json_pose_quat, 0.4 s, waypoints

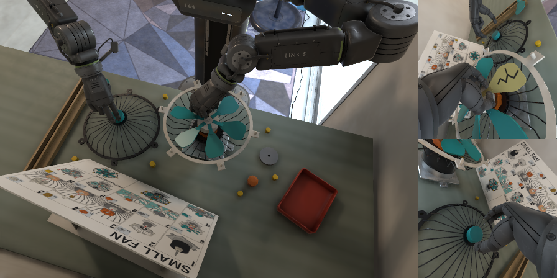R 480 -193 101, 0 0 -100, 81 58 0, 55, tips 12 5 104, 20 73 106, 5 73 105, -8 34 56, -18 33 50. L 439 67 131, 8 13 -99, -56 83 6, 2, tips 14 -27 90, 16 -45 92, 5 -37 53, -9 -36 47, -18 -35 43. Base. Camera 793 144 732, -42 -7 -90, -25 97 4
{"right": {"position": [0.480, -0.193, 0.101], "rotation": [0.001, -0.456, -0.890, 0.000], "gripper": 0.055, "thumb": [0.012, 0.005, 0.104], "index": [0.020, 0.073, 0.106], "middle": [0.005, 0.073, 0.105], "ring": [-0.008, 0.034, 0.056], "little": [-0.018, 0.033, 0.050]}, "left": {"position": [0.439, 0.067, 0.131], "rotation": [0.059, -0.289, 0.954, 0.049], "gripper": 0.002, "thumb": [0.014, -0.027, 0.090], "index": [0.016, -0.045, 0.092], "middle": [0.005, -0.037, 0.053], "ring": [-0.009, -0.036, 0.047], "little": [-0.018, -0.035, 0.043]}, "base": [0.000, 0.000, 0.000]}

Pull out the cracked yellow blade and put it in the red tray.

{"right": {"position": [0.480, -0.192, 0.101], "rotation": [0.000, -0.456, -0.890, 0.000], "middle": [0.005, 0.074, 0.105], "little": [-0.017, 0.033, 0.050]}, "left": {"position": [0.440, 0.068, 0.144], "rotation": [0.060, -0.289, 0.954, 0.049], "gripper": 0.000, "thumb": [0.015, -0.033, 0.088], "index": [0.017, -0.039, 0.089], "middle": [0.005, -0.037, 0.054], "little": [-0.018, -0.035, 0.044]}}
